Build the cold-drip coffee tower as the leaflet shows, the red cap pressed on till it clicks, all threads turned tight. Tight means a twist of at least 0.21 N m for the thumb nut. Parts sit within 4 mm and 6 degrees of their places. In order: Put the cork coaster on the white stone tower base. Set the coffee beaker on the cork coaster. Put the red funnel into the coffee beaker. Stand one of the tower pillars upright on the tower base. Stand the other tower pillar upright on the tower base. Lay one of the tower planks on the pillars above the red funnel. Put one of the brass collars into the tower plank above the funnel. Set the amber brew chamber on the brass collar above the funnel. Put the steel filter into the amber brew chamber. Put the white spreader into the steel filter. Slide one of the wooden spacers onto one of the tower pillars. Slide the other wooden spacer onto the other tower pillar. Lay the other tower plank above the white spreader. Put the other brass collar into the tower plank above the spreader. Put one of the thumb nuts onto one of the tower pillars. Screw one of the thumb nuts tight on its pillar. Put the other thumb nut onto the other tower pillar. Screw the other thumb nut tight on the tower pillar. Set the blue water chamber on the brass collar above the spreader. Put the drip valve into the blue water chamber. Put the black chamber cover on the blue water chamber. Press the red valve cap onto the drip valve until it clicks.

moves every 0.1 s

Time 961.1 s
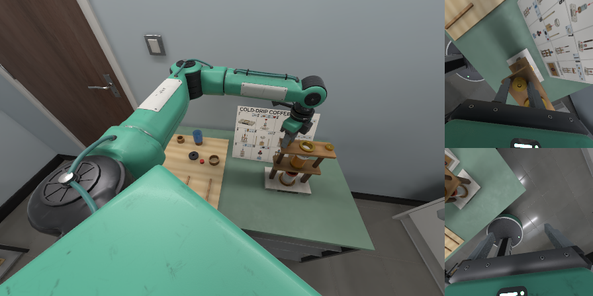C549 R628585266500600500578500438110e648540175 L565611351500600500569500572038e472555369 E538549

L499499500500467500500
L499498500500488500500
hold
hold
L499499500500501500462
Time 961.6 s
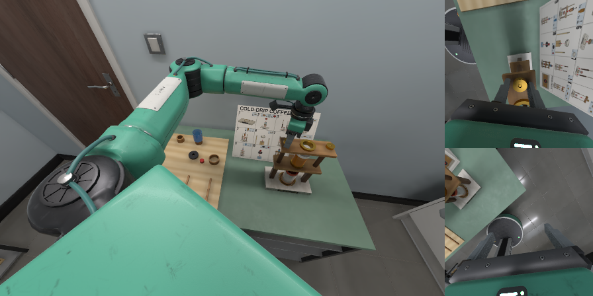C549 R628584266500600500578500438110e648540175 L565610351500600499545500590038e472554369 E538549

hold
hold
hold
L498499500500504500500
L498499500500523499500
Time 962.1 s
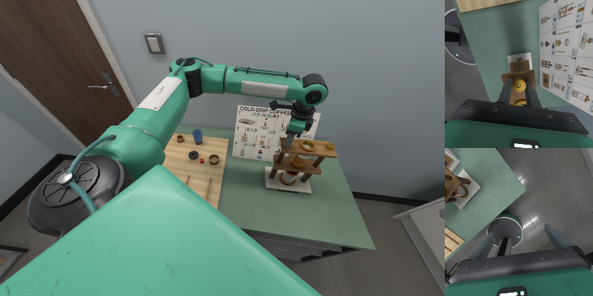C549 R628584266500600500578500438110e648540175 L565610351500600499547501588029e472554369 E538549

L498499499501544499500e500500500
L499499499501553499500
L499500500501556499500
L499500500500556499500e501501500
L499500500500556499500
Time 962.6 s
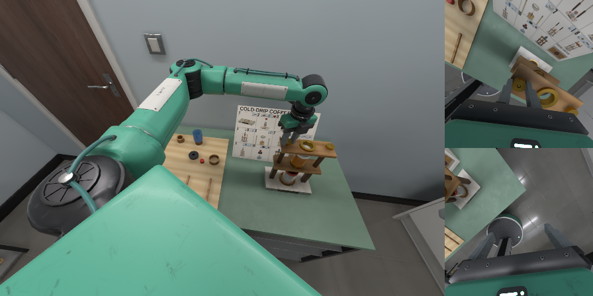C549 R628585266500600500578500438110e648540175 L565611352500600499599500514029e472556369 E538549

L499500499500556499500
Re500502502 L499500499500556499500e501501500
L499500499500556499500
L499500499500556498500
L499500499500557498500e499500500
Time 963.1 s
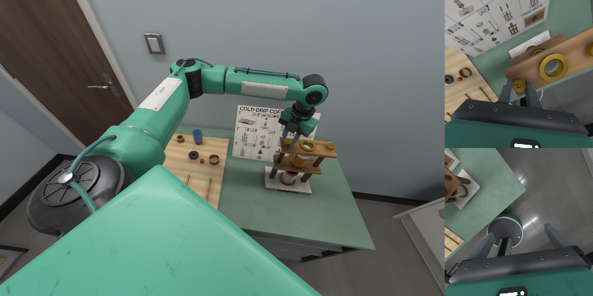C549 R628584266500600500578500438110e648539175 L565610352499600500563500422029e472555369 E538549

L500500499500557499500
L500500499500557499500
L500500499499555499500
L499500499499556499500e500502500
L499500499500557499500
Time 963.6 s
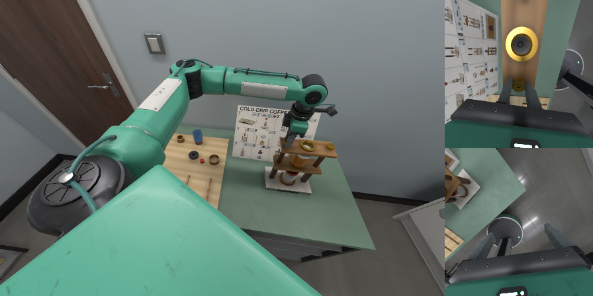C549 R628584266500600500578500438110e648540175 L565611352500600500465500406028e472556369 E538549

L499500499500557499500
L500500499500556499500e503501500
L500500499500556499500
L499500499500554499500
L499500499500540499500
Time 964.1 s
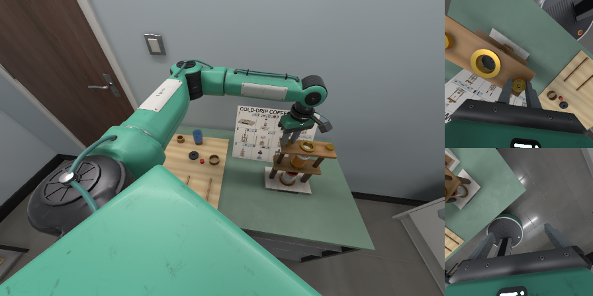C549 R628585266500600500578500438110e648540175 L565611351500600499402499483028e472556369 E538549

L499500500500526499500e501499500
Re501504503 L499500500500520499500
L499499499500519499500
L499499499500519499500
L499499500500521499500
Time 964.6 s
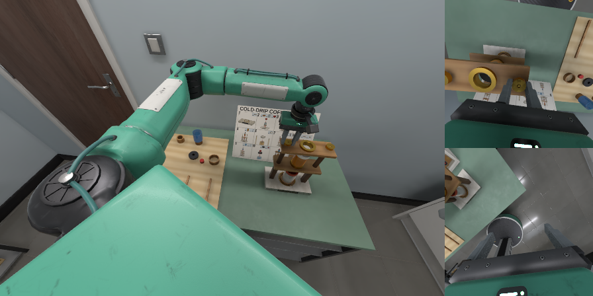C549 R628585266500600500578500438110e648540175 L565611351499600500403499524028e472556369 E538549

L499500500500534499500
L499500499500547498500e500501501
L499500499500554498500
L499500499500555499500e500501501
L499500500499556499500
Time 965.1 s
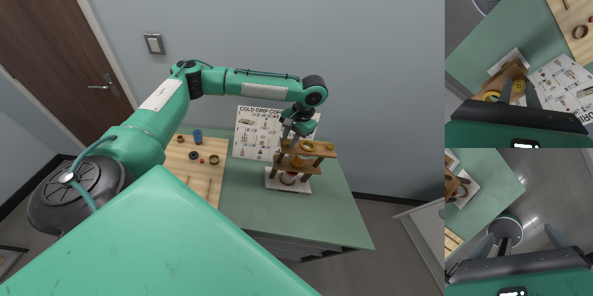C549 R628585266500600500578500438110e648540175 L565611351499600500453499588028e472556369 E538549

L498500500499553499510e500501501
L498499499499534499500
hold
hold
L499499500500496500500
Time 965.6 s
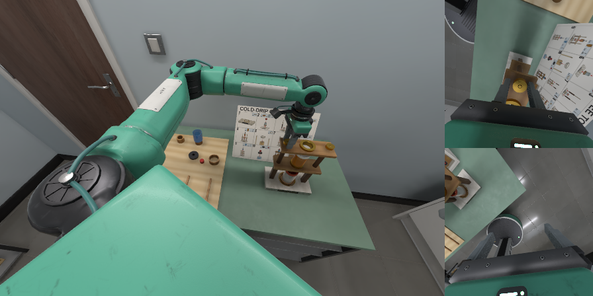C549 R628585266500600500578500438110e648540175 L565611351500600499502501600038e472556369 E538549

L499500500500477500500
L499500500500456500500
L499499500500446500500e501500501
L499498499500443500500
L498498499500444500500e502499500
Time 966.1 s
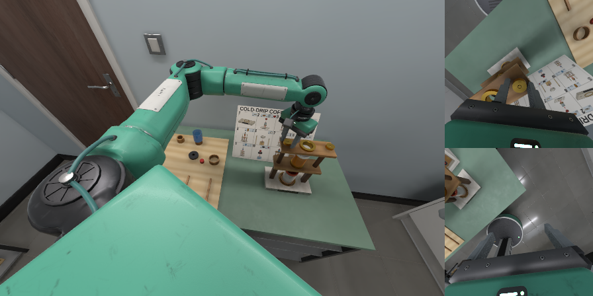C549 R628585266500600500578500438110e648540175 L565611351500600500434500575038e472556369 E538549

L498500500500444501500
L499499500500444501500e502500500
L499500499499443500500
L499499500500444500500e501499500
L498499500500444501500
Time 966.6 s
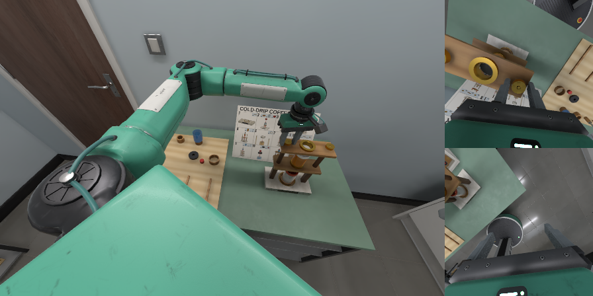C549 R628585266500600500578500438110e648540175 L565611351500600500402500481038e472556369 E538549

L499498499500443500500
L499500499499444500500e502500500
L499499500499444500500
L498499500500444501500
L498500500500444501500e502500500
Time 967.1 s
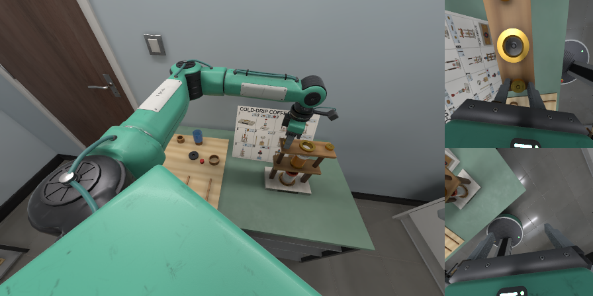C549 R628585266500600500578500438110e648541175 L565612351500600500467500406038e472556369 E538549

L499499500500444500500
L499499499500444500500
Re500500501 L498500499499444500500e501500500
L499499500499443500500
L498498500500443501500
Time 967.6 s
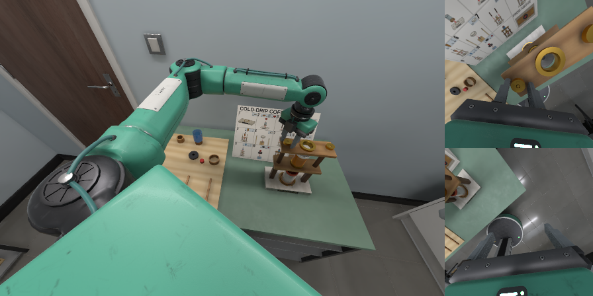C549 R628584266500600500578500438110e648540175 L565611352500600500565499424038e472555369 E538549

L498499499500444501500e501500500
L499500499500445500500
Re500499502 L499500500500444500500e501499500
L498500500499444500500
L499498500499444500500
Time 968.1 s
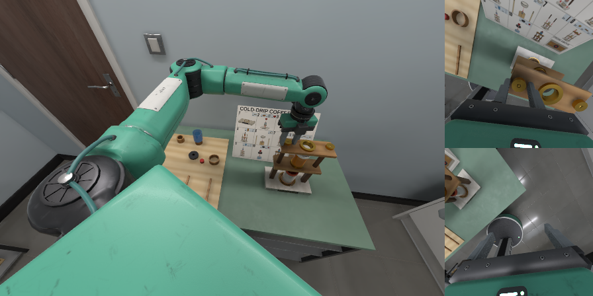C549 R628585266500600500578500438110e648539175 L565611351500600500599500517038e472555369 E538549

L499498500500443500500e500500500
Re501503503 L499499499500444500500
L498499499500448500500
L498500500500467500500
L499499500500488500500
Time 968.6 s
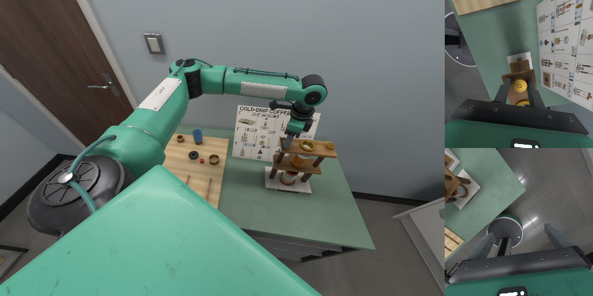C549 R628584266500600500578500438110e648540175 L565611352500600500547500588038e472555369 E538549

hold
hold
L498499500500500500462
hold
hold
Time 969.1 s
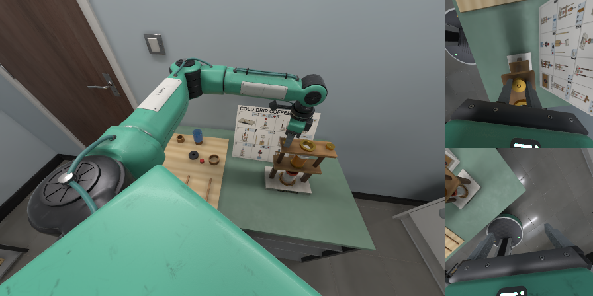C549 R628584266500600500578500438110e648540175 L565611352500600500545500589029e472555369 E538549

L499500499
L499500499500504500500
L499500499500523500500e501499500
L499500500500544500500
Re500499502 L499500500500554499500e501499500
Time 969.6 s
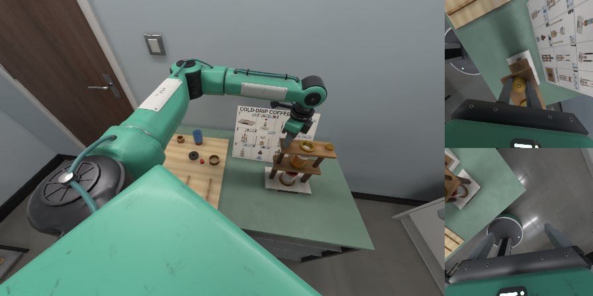C549 R628585266500600500578500438110e648540175 L565612352500600500572501570029e472556369 E538549

L499500499500556499500
L499500499500556499500
L499500500500553499500
L499500500500541499500e499501500
L499500499500527499500
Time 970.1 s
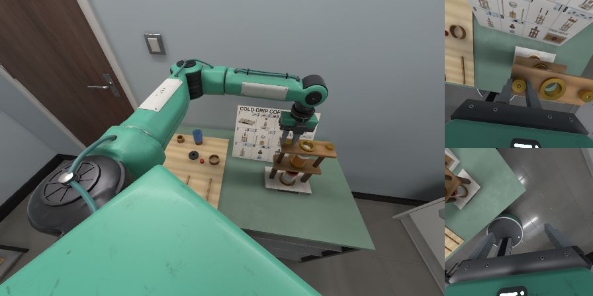C549 R628585266500600500578500438110e648539175 L565611352499600499598501483028e472556369 E538549

L499500499500520499500
L499500499500519499500
L499500500500518499500
L499500500500521499500
L499500499500534499500e499500501
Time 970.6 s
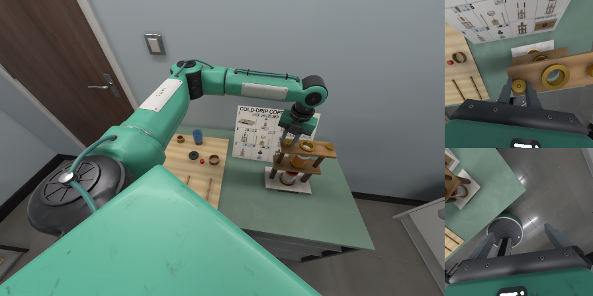C549 R628585266500600500578500438110e648540175 L565611352499600500585501447028e472556369 E538549

Re501504503 L499500499500547498500
L499500499500555499500
L499500499499554499500e501502500
L499500499499541499500
L499500499499526499500
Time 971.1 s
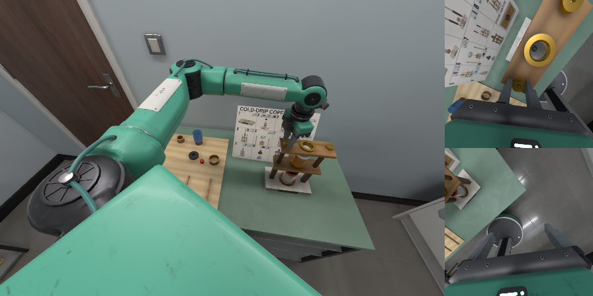C549 R628585266500600500578500438110e648540175 L565611352500600500514500401028e472556369 E538549

L499500499499520500500
L500500499500519500500
L499500499500519500500
L499500499499518500500e502499500
L499500499499518500500
